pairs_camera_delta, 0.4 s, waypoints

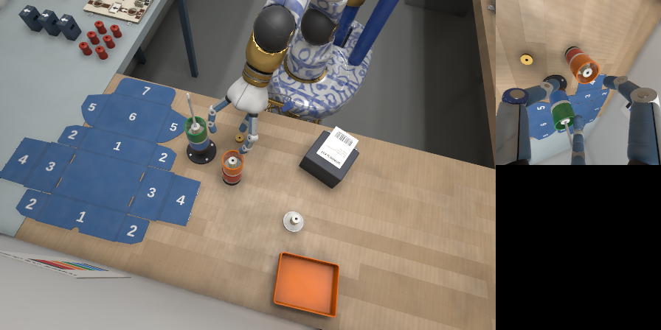R -33 -76 635, -32 67 67, -51 48 -72, 79, tips 0 -41 147, 44 25 147, -44 25 146. Base. Camera 718, 5 -39 -92

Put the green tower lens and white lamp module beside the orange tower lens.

position x=-63 y=-54 z=+10 rotation rx=-0.9 ry=+2.4 rz=+6.3 thumb thumb_x=+0 thumb_y=+0 thumb_z=-1 index index_x=+0 index_y=+0 index_z=-1 middle middle_x=+0 middle_y=+1 middle_z=+0
